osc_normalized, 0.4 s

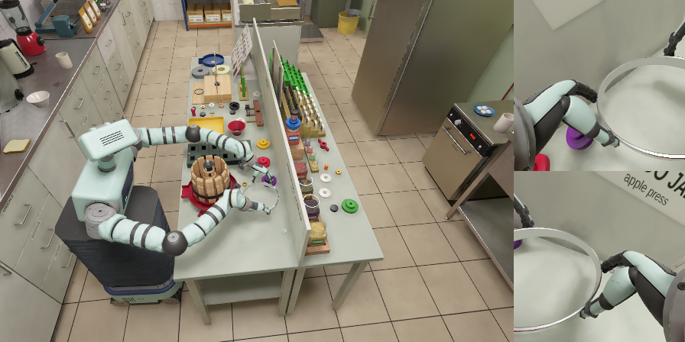R 721 -81 79, 9 33 -94, 97 -22 1, 75, tips 7 -4 104, 15 84 105, 4 84 105. L 745 83 78, -2 -34 -94, -100 9 -1, 75, tips 8 4 104, 15 -84 105, 3 -82 105. Base. Camera 673 -872 1221, 3 67 -74, 100 -5 0

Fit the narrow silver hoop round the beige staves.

[-0.140, 0.024, 0.574, 0.000, 0.000, 0.000, -0.81, 0.000, 0.000, 0.000, 0.000, 0.000, 0.000, 0.000, 0.000, 0.000, -0.133, 0.024, 0.569, 0.000, 0.000, 0.000, -0.81, 0.000, 0.000, 0.000, 0.000, 0.000, 0.000, 0.000, 0.000, 0.000, 0.000, 0.000, 0.000]
